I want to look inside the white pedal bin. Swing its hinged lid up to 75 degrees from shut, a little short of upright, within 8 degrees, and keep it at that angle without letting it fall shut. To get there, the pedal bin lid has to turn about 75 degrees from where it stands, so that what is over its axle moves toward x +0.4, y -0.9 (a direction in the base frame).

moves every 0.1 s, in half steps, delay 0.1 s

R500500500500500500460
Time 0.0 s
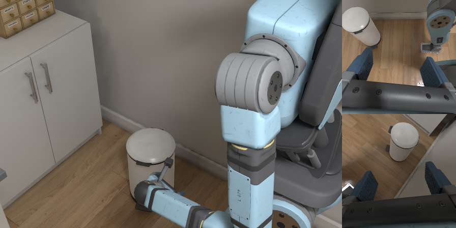C540 R583796618421561508486469594094e679719549 L504796499541562567575520437094e553732403

R488500492503500499460 L499494502
R471502479510502497460 L496486505503500503500
R449504463515504495479 L491478507504500506500
R428504451520504492500 L488468509506502506500
R414504449525502490500 L486456514507502509500
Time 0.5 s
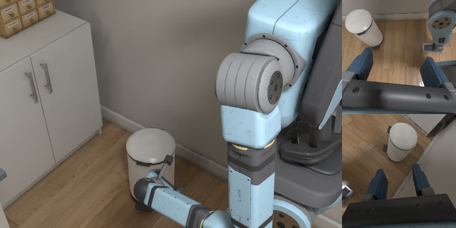C540 R575796612424563515486462591050e677721546 L503792500539562568574523437094e553732403

R409504451527500490500 L483448517509502510500
R407504457525498490500 L481444517511502512500
R405506462525496488500 L481442517511502512500
R403506468526494486500 L481442519511502510500
R399506473524490485500 L481442519511500510500
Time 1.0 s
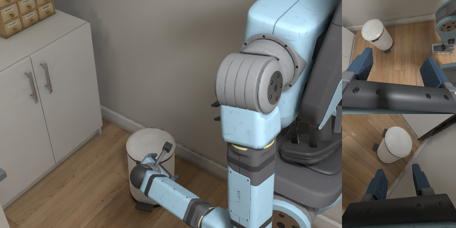C540 R546798599430565530478440577050e649730524 L498776506534559574569538438094e552732402

R398504481524486487500e418514497 L481444519511500512500
R398506488524482487500e439514534 L481444519509502512500
R398506496524480487500e436514543 L481442519509502512500
R397504502524478487500e429510545 L483442517511502512500
R397504509523476489500e430508556 L481442517511502512500
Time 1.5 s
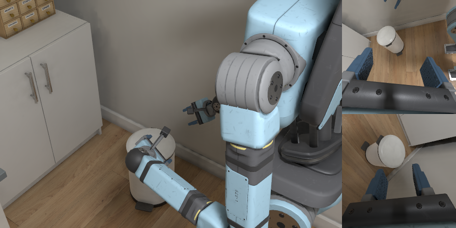C540 R520799596433566534461429559050e632733528 L493761510528556578564550441094e550732403

R402504514522474491500 L481442519511502512500
R406504520522472493500 L483446517511502510500
R407504523520470492500 L486456514508502507500
R422502523517474493500 L488466511506500506500
R442502520512480496500 L491474507504500506500
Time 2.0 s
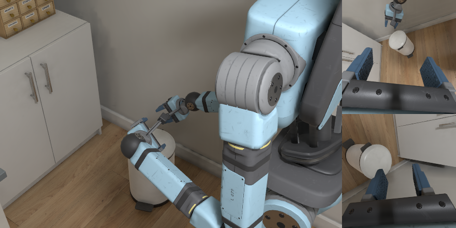C540 R493800601430565530443424531050e612734546 L489747514525551582558560445094e547733404

R468502512507488498500 L496484505503500503500
hold
hold
R500498500
L500500500
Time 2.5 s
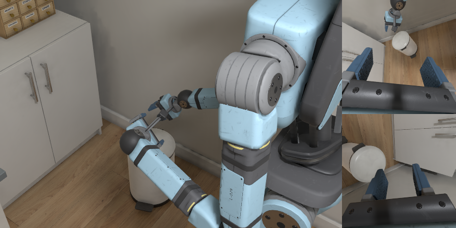C540 R487801603428564528440423523050e606732555 L488744515523550583556563446094e546733405

Re506498519
Re511496536
Re511496540
Re511496540
Re509494541
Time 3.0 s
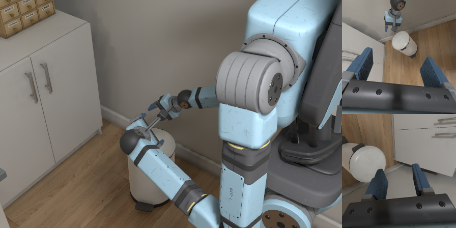C540 R487801603428564528440423523050e608732560 L488744515523550583556563446094e546733405

R500500500
hold
hold
hold
R500502500 L500504500
R500510500e502508507 L500510500e503510503
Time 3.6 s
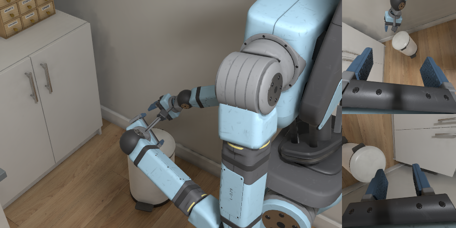C540 R487801603428564528440423523050e609731565 L488744515523550583556563446094e546733405

R500518500e502518507 L500518500e503520503
R500526500e501528503 L500524500e500528500
R500532500e500534500 L500530500e500534500
R500538500e500538500 L500538500e500538500
R500546500e496540499 L500546500e500540500
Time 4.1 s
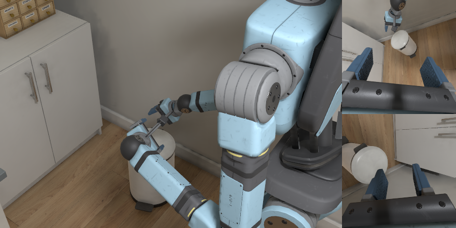C540 R487808603428564528440423523050e609736566 L488751515523550583556563446094e546738405

R500552500e492540497 L500552500e500540500
R500546500e496540499 L500546500e500540500
R500538500e502540501 L500538500e500540500
R500540500e500540500 L500540500e500540500
R500540500e500540500 L500540500e500540500
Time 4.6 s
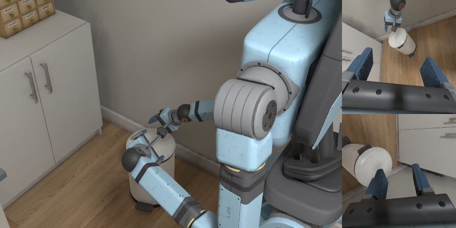C540 R487820603428564528440423523050e608747566 L488764515523550583556563446094e546749405

R500538500e502540501 L500538500e500540500
R500540500e500540500 L500540500e500540500
R500540500e500540500 L500540500e500540500
R500540500e500540500 L500540500e500540500
R500540500e500540500 L500540500e500540500
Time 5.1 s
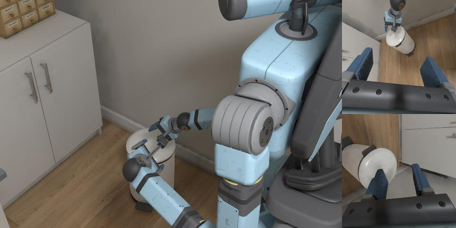C540 R487833603428564528440423523050e608761566 L488776515523550583556563446094e546763405

R500538500e502540501 L500538500e500540500
R500540500e500540500 L500540500e500540500
R502542501e500540500 L498540499e500540500
R500540500e500540500 L500540500e500540500
R500538500e502540501 L500538500e500540500
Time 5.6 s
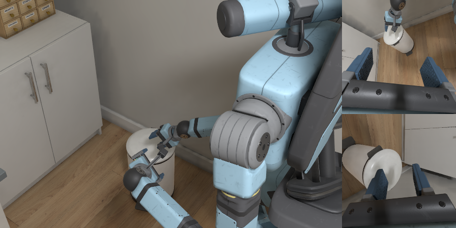C540 R487844603428564528440423523050e608772566 L488787515523550583556563446094e546774405

R500540500e500540500 L500540500e500540500
R500540500e500540500 L500538500e500540500
R500540500e500540500 L500540500e500540500
R500538500e502540501 L500540500e500540500
R500538500e500540500 L500540500e500540500
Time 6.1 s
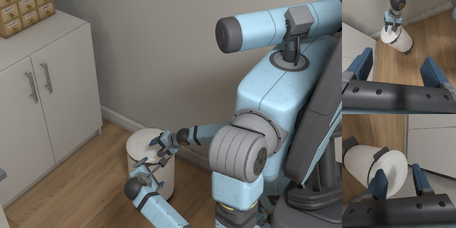C540 R487855603428564528440423523050e608783566 L488798515523550583556563446094e546785405

R500540500e501540498 L500540500e500540500
R501540498e500540500 L500538500e500540500
R500540500e500540500 L500540500e500540500
R500540500e500540500 L500542500e500540500
R500540500e500540500 L500540500e500540500
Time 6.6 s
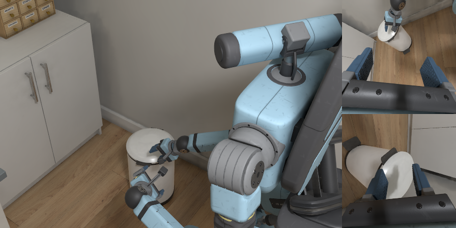C540 R487865603428564528440423523050e608792566 L488808515523550583556563446094e546794405

R500540500e500540500 L500538500e500540500
R500540500e500540500 L500538500e500540500
R500538500e502540501 L500538500e500540500
R500534500e504540501 L500534500e498540499
R500528500e508540503 L500528500e498540499
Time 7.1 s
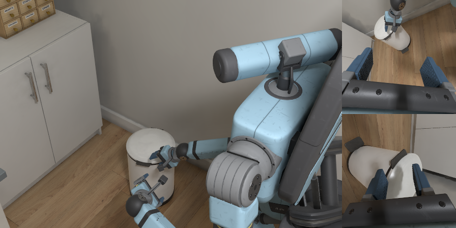C540 R487877603428564528440423523050e608805566 L488820515523550583556563446094e546807405

R500520500e504528501 L500520500e500528500
R500510500e502514501 L500512500e500514500
Re498502499
hold
hold
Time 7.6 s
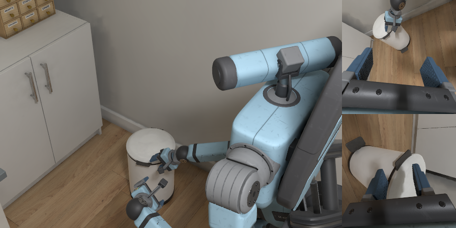C540 R487879603428564528440423523050e609809566 L488823515523550583556563446094e546811405

hold
R483518507500500500497
R466534513
R455542518
R454544518498498499497
R461538516498498499497
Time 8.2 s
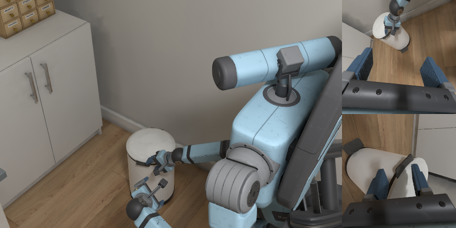C540 R479887606428564527440423523046e592804568 L488823515523550583556563446094e546811405

R472526513500500500497
R485512505500500500497
R496504501500500500497
R500502500498500499497
R498500499500500500497
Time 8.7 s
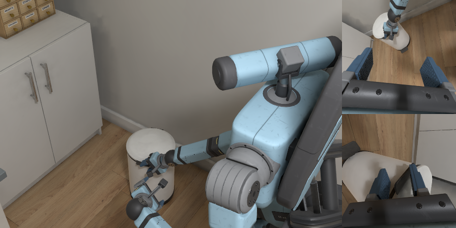C540 R474892608428564527440423523040e582800569 L488823515523550583556563446094e546811405

R500500500500500500497
R501500498500500500497
R502500501500500500497
R500500500500500500497
R500500500500500500497
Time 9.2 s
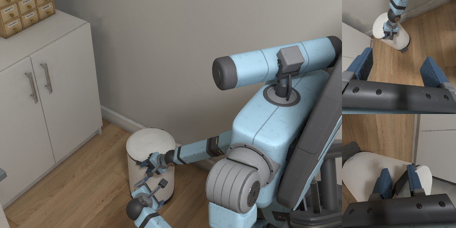C540 R474892608428564526440423523031e582800570 L488823515523550583556563446094e546811405

R498500499500500500497
R500500500500500500497
R500500500500500500497
R500500500500500500497
R500500500500500500497
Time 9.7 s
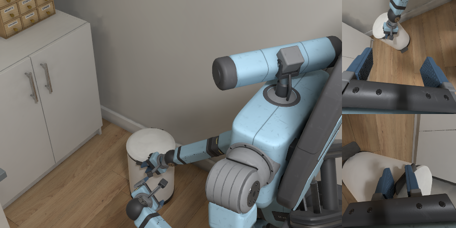C540 R474892608428564526440423523025e582800570 L488823515523550583556563446094e546811405

R500500500500500500497
R500500500500500500497
hold
R500500500500500500497
hold
R500500500501500498497
R497500501501500498497
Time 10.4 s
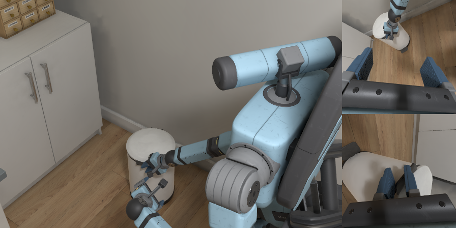C540 R474892608427563527441423523022e582800569 L488823515523550583556563446094e546811405

hold
hold
R497482501494502504500
R497464503488506511497
R497446508484508516497
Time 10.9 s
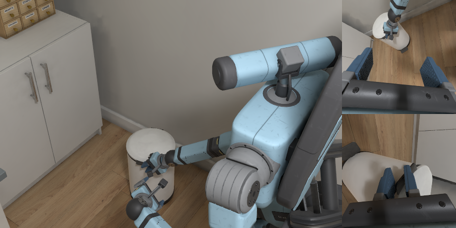C540 R474889608426562526443422526021e587802570 L488823515523550583556563446094e546811405

R499432510480510521497
R501424515477512524497
R500424519477514524497
R500426523478514522497
R503428529478514522500
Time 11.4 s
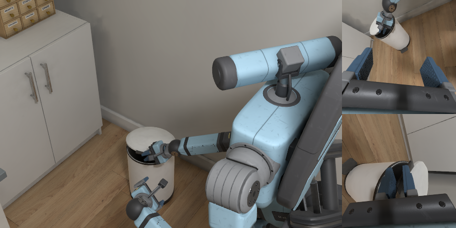C540 R475872611419553523461420546017e599805575 L488823515523550583556563446094e546811405

R503430535478516520497
R504432537479518518497e525502509
R506434542477518517497e521502507
R507436547477518517497e514502503
R508440549478520515497e508502501
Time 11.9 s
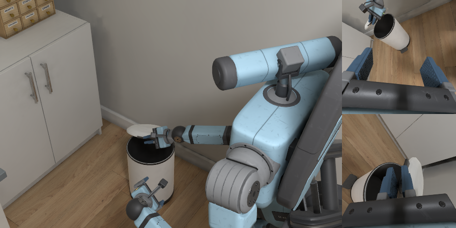C540 R476852621414543527486429569012e608806577 L488823515523550583556563446094e546811405

R509444552478520514497e503502499
R510446556479520512500
R509450560480518510497
R510454563478520509500
R512456563478520509500
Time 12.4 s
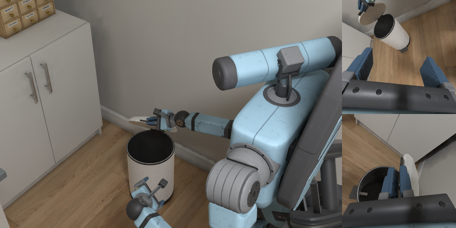C540 R479838634415539534506442581009e608806576 L488823515523550583556563446094e546811405

R511460565478518507500
R512464568477518505500
R514470569478520503497e475490512
R514474569478520501500
R515480565483516500500
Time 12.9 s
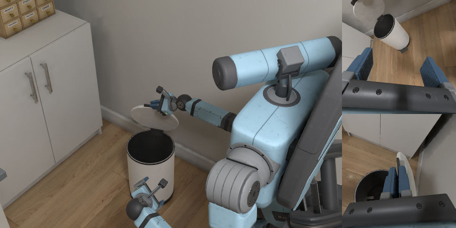C540 R483828652419543540525462589005e603805577 L488823515523550583556563446094e546811405

R512484555487514500506
R508490543492514499500
R505494529496512499506
R501496515498506499506
R500498506500504500537
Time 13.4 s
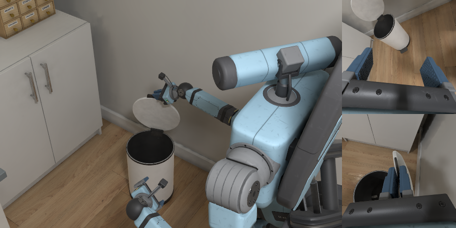C540 R486825665424549543534475590008e598802580 L488823515523550583556563446094e546811405

R499498502502502501500
hold
hold
hold
hold
R512486491
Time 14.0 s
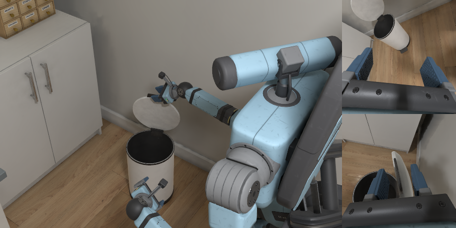C540 R486825666424548544536475590045e597802580 L488823515523550583556563446094e546811405

R526472481
R541460468e541522474
R550452454e551524465
R555452447e551524457
R554454443e548520453
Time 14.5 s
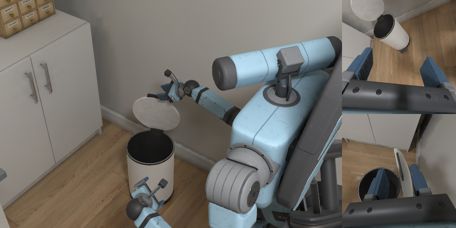C540 R495816659424549544536474590045e605807574 L488823515523550583556563446094e546811405

R553460440e548520453
R551464439e543516449
R541472449e522514444
R530482464e502510446
R515492480e495504465
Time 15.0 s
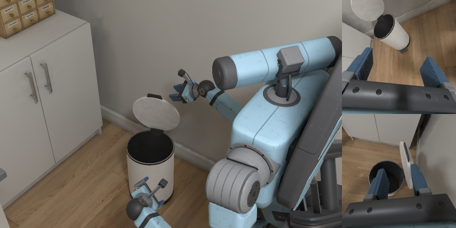C540 R509806643424548544536474590045e617811560 L488823515523550583556563446094e546811405

hold
hold
hold
hold
hold
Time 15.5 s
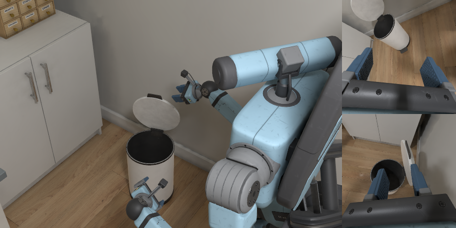C540 R511805641424548544536474590045e616812555 L488823515523550583556563446094e546811405

hold
hold
hold
hold
hold
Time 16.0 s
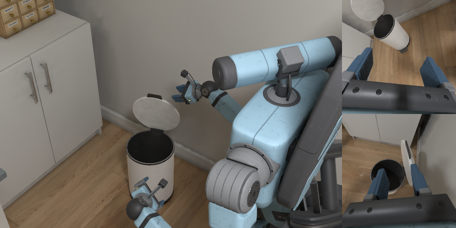C540 R511805641424548544536475590045e616812555 L488823515523550583556563446094e546811405

done
